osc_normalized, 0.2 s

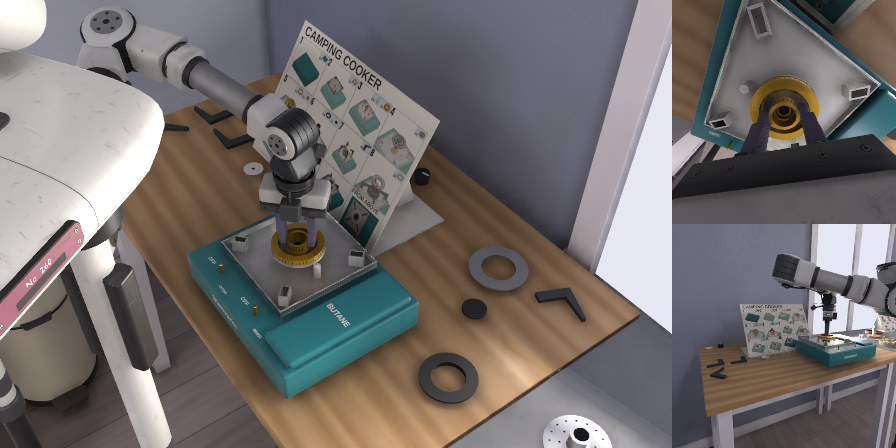R 504 -225 121, 0 0 -100, 20 -98 0, 40. Base. Camera -363 -657 1089, 66 28 -70, 38 -93 -1

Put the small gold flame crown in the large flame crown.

[0.000, -0.001, -0.003, 0.000, 0.000, 0.000, 0.10, 0.000, 0.000, 0.000]
